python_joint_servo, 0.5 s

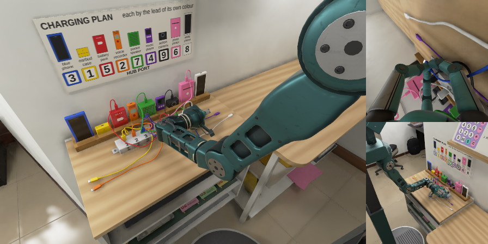R joints -10 14 65 -87 -98 -35, 514 -156 44, 47 -74 -48, 51 67 -54, 2, tips 0 -2 147, 11 6 151, -11 6 151. Torso joints 710. Base. Camera 10 283 592, 61 -42 -67, -55 -83 1
arm.servo_j([-0.170, 0.247, 1.127, -1.519, -1.704, -0.604])
arm.gripper.move(0.002)
arm.move_thumb(0.000, -0.002, 0.147)
arm.move_index(0.011, 0.006, 0.151)
arm.move_middle(-0.011, 0.006, 0.151)
torso.move(0.710)
base.move(0.000, 0.000, 0.000)

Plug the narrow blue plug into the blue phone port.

arm.servo_j([-0.170, 0.119, 1.533, -1.381, -1.722, -0.713])
arm.gripper.move(0.010)
arm.move_thumb(0.000, 0.007, 0.140)
arm.move_index(-0.015, -0.008, 0.132)
arm.move_middle(0.014, -0.008, 0.132)
